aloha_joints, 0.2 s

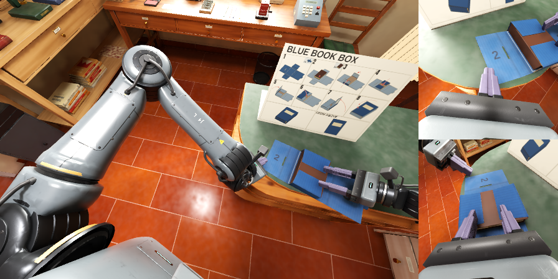R joints 104 64 -124 92 -30 49 -131, 515 -268 889, 4 81 -59, 100 -5 0, 51. L joints 96 13 -114 119 -48 -55 -25, 465 -60 858, 69 -36 -62, -47 -88 0, 0. Torso joints 309. Base. Camera 212 33 1421, 36 22 -91, 52 -85 0
[1.677, 0.232, -1.994, 2.081, -0.832, -0.953, -0.443, 0.00, 1.814, 1.120, -2.171, 1.614, -0.524, 0.848, -2.287, 0.55, 0.309, 0.000, 0.000, 0.000]

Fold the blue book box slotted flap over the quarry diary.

[1.671, 0.214, -1.983, 2.067, -0.844, -0.950, -0.432, 0.00, 1.818, 1.124, -2.180, 1.611, -0.533, 0.847, -2.299, 0.55, 0.309, 0.000, 0.000, 0.000]
